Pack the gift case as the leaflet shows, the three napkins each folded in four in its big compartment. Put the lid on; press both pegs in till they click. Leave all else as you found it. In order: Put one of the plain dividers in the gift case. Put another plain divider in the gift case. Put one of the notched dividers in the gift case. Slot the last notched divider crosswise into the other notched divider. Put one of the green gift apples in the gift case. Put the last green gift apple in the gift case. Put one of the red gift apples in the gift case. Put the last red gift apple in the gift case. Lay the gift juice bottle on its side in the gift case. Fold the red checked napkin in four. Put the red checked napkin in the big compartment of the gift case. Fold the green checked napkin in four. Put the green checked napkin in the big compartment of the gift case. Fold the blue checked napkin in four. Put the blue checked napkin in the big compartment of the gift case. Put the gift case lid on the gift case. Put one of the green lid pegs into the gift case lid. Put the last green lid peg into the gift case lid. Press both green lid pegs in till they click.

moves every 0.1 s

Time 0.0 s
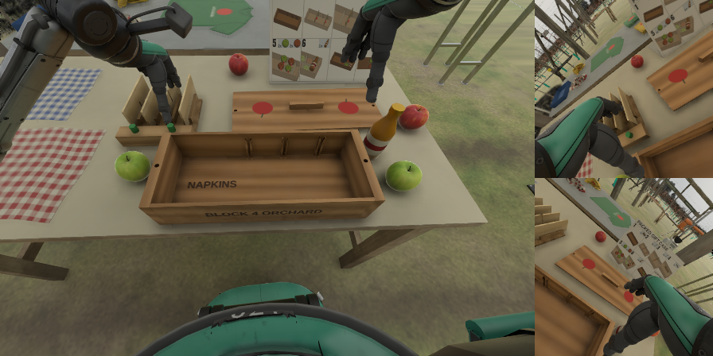C558 R539549336501600499490501599096t515488623i521606624m504606625r487607622l472604602e612536281 L448568347500600500510500401096t515512623i521394624m504394625r488393622l472396602e396561271 E494549

hold
E498489
E492465
E485434
E479413
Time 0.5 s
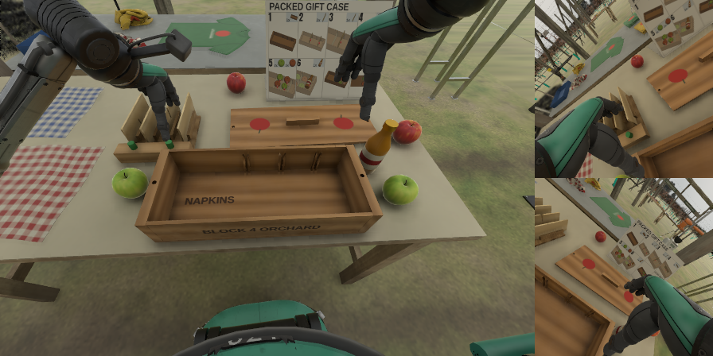C554 R537550335501600499489501599096t515488623i521606624m504606625r487607622l472604602e611537281 L446569345500600500512500401096t515512623i521394624m504394625r488393622l472396602e395562268 E493544

E480414
E485438
hold
hold
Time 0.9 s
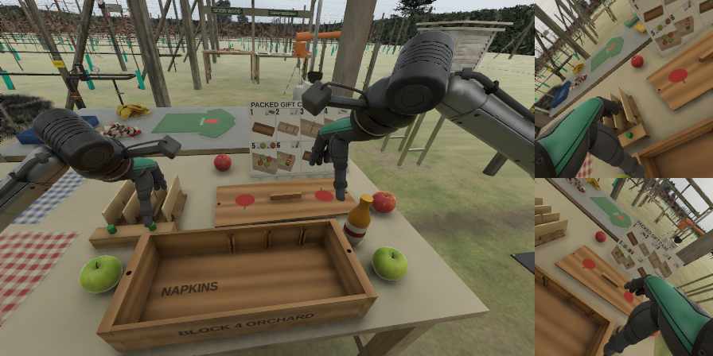C535 R534561336501600499481501598096t515488623i521606624m504606625r487607622l472604602e612549288 L443581338500600500520500402096t515512623i521394624m504394625r488393622l472396602e398574257 E489527

hold
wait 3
E501500
E515504
E542511
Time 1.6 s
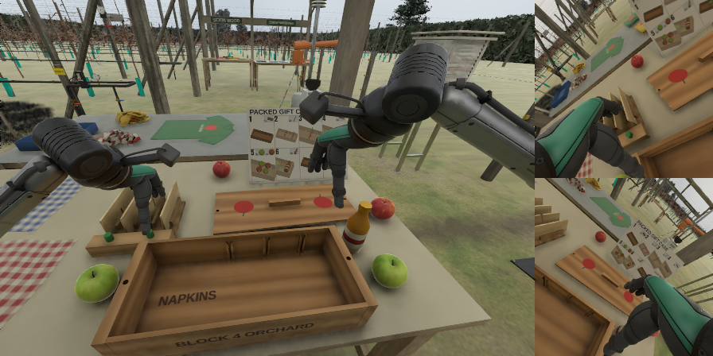C534 R534562336501600499480501598096t515488623i521606624m504606625r487607622l472604602e612549288 L442582338500600500520500402096t515512623i521394624m504394625r488393622l472396602e398575257 E489526

E578521
E612529
E635536
E644538
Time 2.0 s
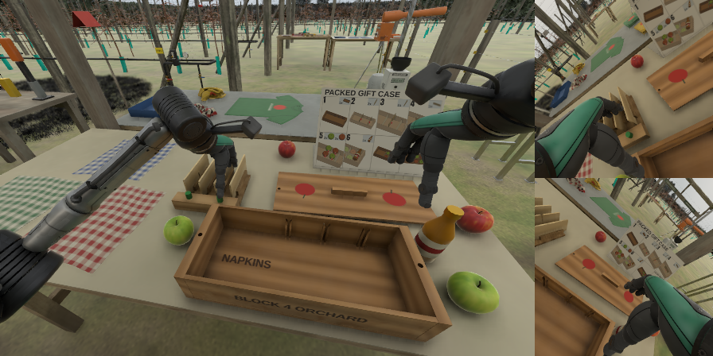C538 R559559322500600499511501599096t515488623i521606624m504606625r487607622l472604602e619547253 L473579353500600500489500401096t515512623i521394624m504394625r488393622l472396602e406572289 E510531

E637536
E614530
E579520
hold
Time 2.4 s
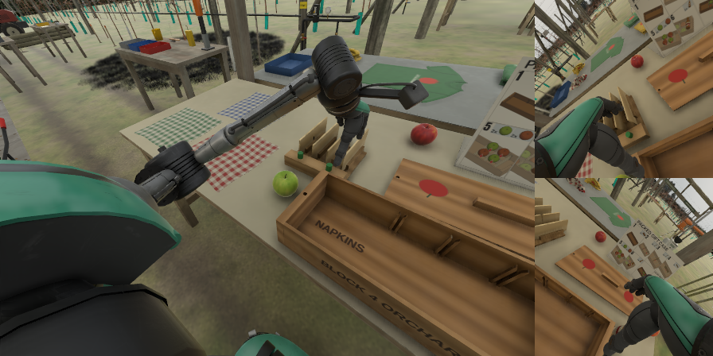C545 R603552277500600499560501580096t515488623i521606624m504606625r487607622l472604602e619539187 L543572347500600500441500420096t515512623i521394624m504394625r488393622l472396602e453565325 E539539

hold
hold
hold
hold
hold
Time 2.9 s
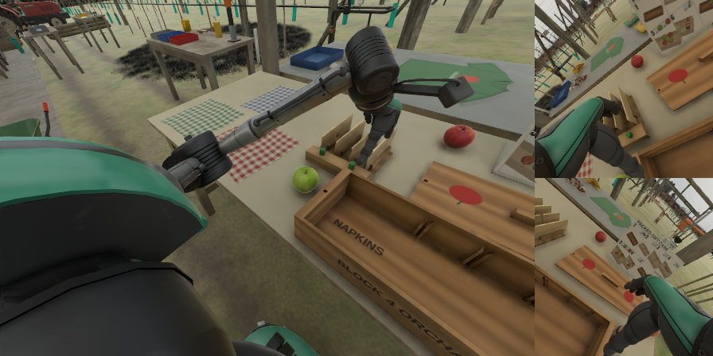C545 R605552270500600499567501574096t515488623i521606624m504606625r487607622l472604602e613540179 L552572345500600500433500426096t515512623i521394624m504394625r488393622l472396602e461565332 E543540

hold
E490503
E465508
E431515
E399522
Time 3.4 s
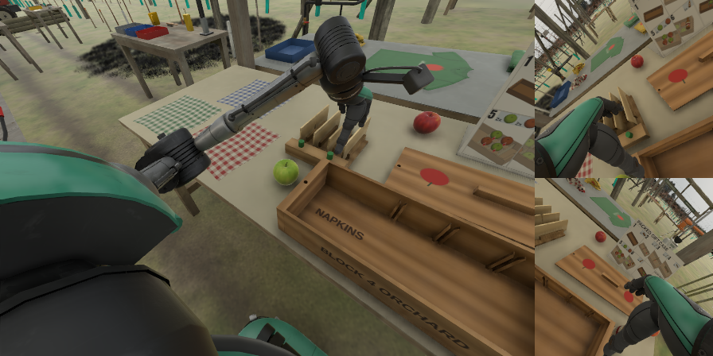C547 R599552277500600499560501580096t515488623i521606624m504606625r487607622l472604602e615539186 L540571346500600500440500420096t515512623i521394624m504394625r488393622l472396602e450564326 E534542

E380526
E379526
E398522
E432514
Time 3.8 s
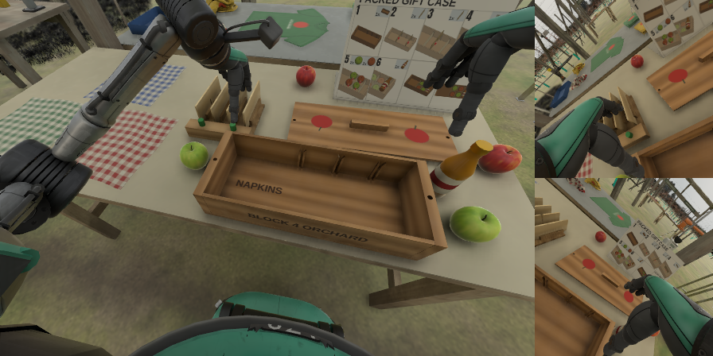C554 R568549323500600499517501598096t515488623i521606624m504606625r487607622l472604602e623536250 L483569359500600500483500401096t515512623i521394624m504394625r488393622l472396602e412562299 E508548

hold
hold
hold
hold
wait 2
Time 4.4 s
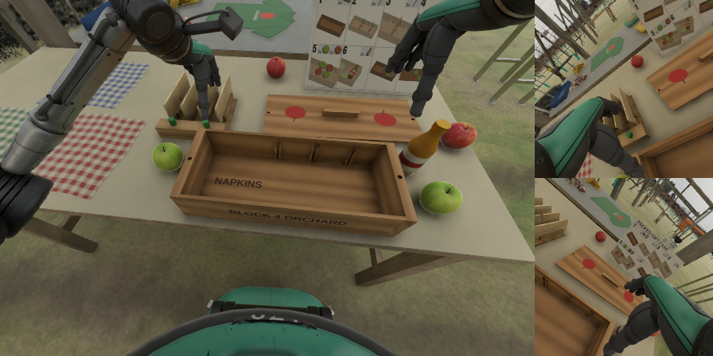C556 R560553327500600499504501600096t515488623i521606624m504606625r487607622l472604602e624540261 L471573351500600500496500400096t515512623i521394624m504394625r488393622l472396602e409566283 E503549

hold
Lr500501500
Li501500500m501500500r500518501l500505503
Li502500500r500547490l503533506
Li502500500m502500500r502562461l507560489
Lr503542450l507556459
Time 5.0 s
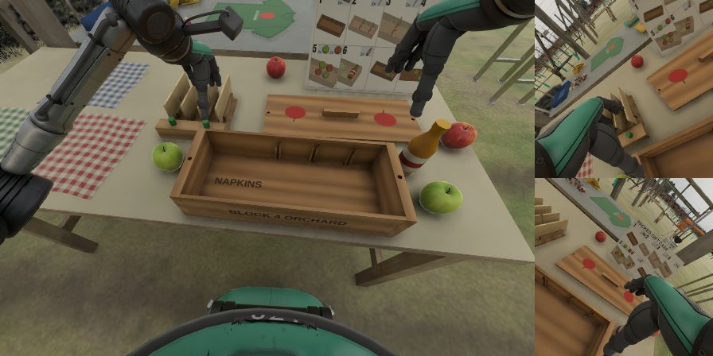C556 R560553327500600499504501600096t515488623i521606624m504606625r487607622l472604602e624540262 L471573351500600500496500400096t515512623i523395624m505394625r488444608l476434607e409566283 E503549

Lr501516459l502527455
Lr501502482l501503471
Ll500498492
Lt500498501i500502501m500502500r500500498l501500497
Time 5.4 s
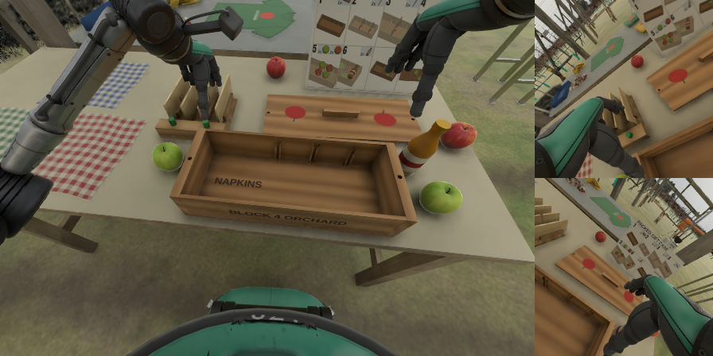C556 R560553327500600499504501600096t515488623i521606624m504606625r487607622l472604602e624540262 L471573351500600500496500400096t515512623i523394624m506394625r490460568l478461562e409566283 E503549

R501500499 L500500501500502500500t500495502i500505502r500499498l501500498
R502500499500499500500 L500501502501504501500t500499500i500504501
R505499498500498500500 L499502505502507501500t500495501m500501500l500500499
R507499496500497500500 L500503508502511502500t500481504i500506502m500509501r500500498l500500498
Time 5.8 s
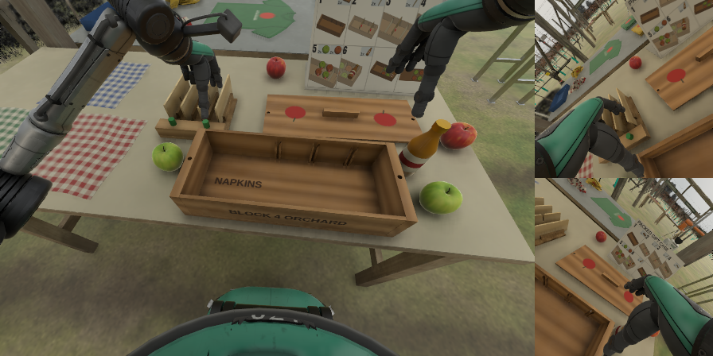C556 R561553327500600499503501600096t515488623i521606624m504606625r487607622l472604602e625540260 L471573352499600502491501400096t515509624i523399626m506396625r490460566l479461560e409566282 E503549

R510500495500496500500 L499503511503514502500t500498501i501501500m500502500r500500501l500501500
R511500494500494500500 L499504512503516503500t500500499i501503499m500504500r500500501
R514500493500493500500 L499505512504517503500m500504500l500500501
R516499492500492500500 L500505512504518503500i500502500m500504500
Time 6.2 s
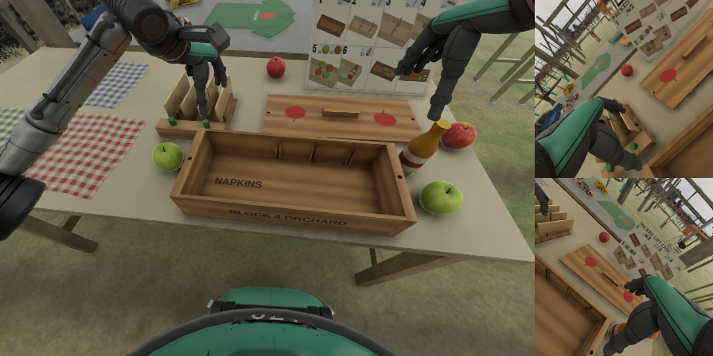C556 R565553324501600499496501600096t515488623i521606624m504606625r487607622l472604602e628539253 L471575357496600506470504405085t515503625i524403625m506402626r490460566l479461560e407565281 E503549

R519500491500492500500 L499505512504518503500t500498499i500504500m500504500
R520500490500491500500 L499504513504518503500t500496500i500505500m500504500
R521500490500491500500 L499504513504518502500t500495500m500504500
R521499490501491500500 L499504513504518502500t500495500i500504500m500504500
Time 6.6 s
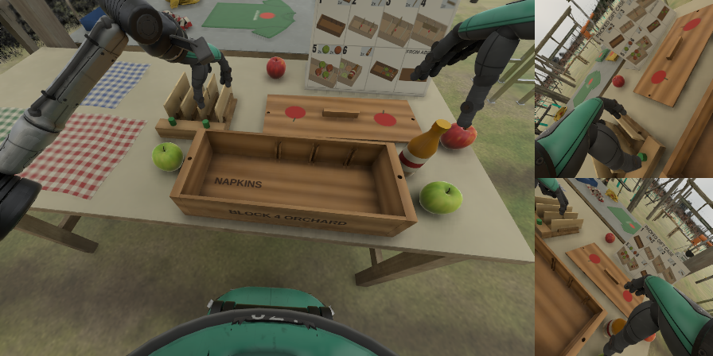C556 R573553321501600499483501599096t515488623i521606624m504606625r487607622l472604602e632535240 L471577362494599512447507416076t515499624i524408625m506407626r490460566l479461560e406565281 E503549

R521499490500491500500 L498505512504518503500t500495500i500505500m500505500
R520499490500491500500 L499505512504518503500t500495500i500505500m500505500
R520500491500491500500 L499505513504518503500t500495500i500505500m500505500
R521500491500491500500 L499505513503518503500t500493500m500503499
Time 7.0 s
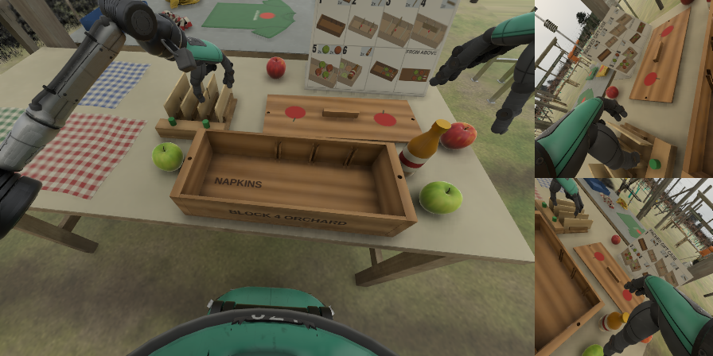C556 R581553317501600500471500596096t515488623i521606624m504606625r487607622l472604602e634530227 L470579368494598519427508432064t515493624i524414625m506413626r490460566l479461560e407565282 E503549

R521500490500490501500 L499505513503518503500t501473497i499513499m500513498r500500498l500500498
R521500490500490501500 L499504512504518503500t500498500i500504500m500504500r500501500l501500500
R520500490500491500500 L498505512504517503500t499501500i500502500m500503501r500500501
R520500490500491500500 L498505513504517503500t499505501i500501501m500501501r500500501l500500501
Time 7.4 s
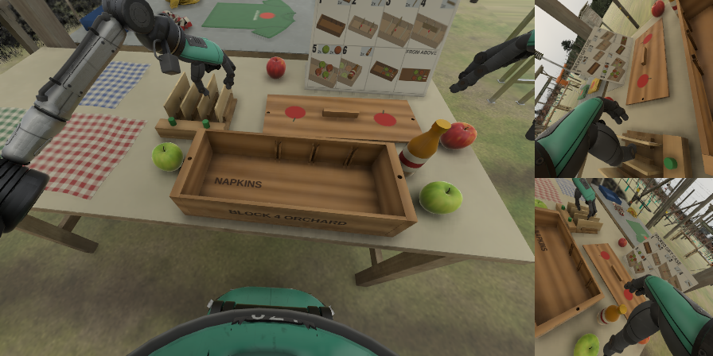C556 R589553313500600500459500591096t515488623i521606624m504606625r487607622l472604602e632525217 L470581373495597525412508452048t515483624i524421625m506420625r490460566l479461559e409564284 E503549

R520500490500491500500 L499505513504518503500t500496500i500502500m500502500
R521500491500491500500 L499504513504518503500t501483497i499508499m500507498r500500498l500500498
R519500491500491499500 L499505513504518503500t500497500i500504500m500504500r500500499l501500500
R518500491500492499500 L498504513504518503500t501490498i500507499m500506499r500500499l500500499
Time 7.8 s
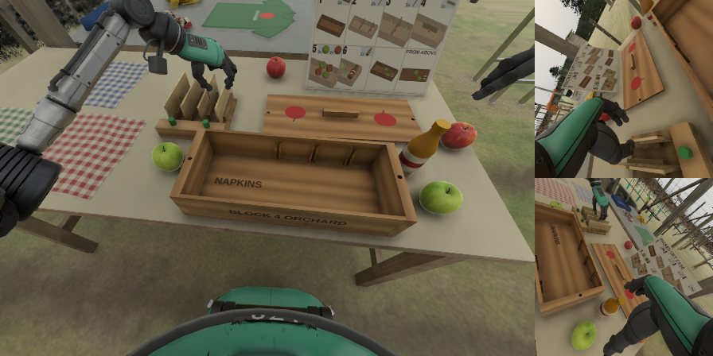C556 R597553309500600500447500585096t515488623i521606624m504606625r487607622l472604602e631523211 L469583378498595531403506476032t516474623i523427625m506426624r490460565l479461559e414562288 E503549

R515500492500493500500 L498505513503518503500t499504501i501500500m500500501r500500501l500500501
R514500493500494500500 L498504513503518503500t500501500i500501500m500501500
R511500494499494500500 L499504512503516503500t501485496i499508498m500508498r500500499l500500499
R509500496499496500500 L499504510504514503500t500502500i500501500m500501500r499500500l501500500
